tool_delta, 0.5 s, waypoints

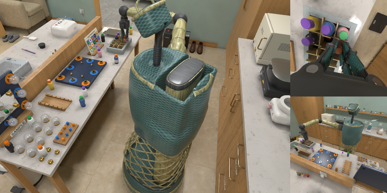R -165 918 1729, -1 100 0, 96 0 -28, 18. Base. Camera 1015, 2 70 71, 100 -2 0

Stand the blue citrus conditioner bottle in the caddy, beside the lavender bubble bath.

R500500499500500500512
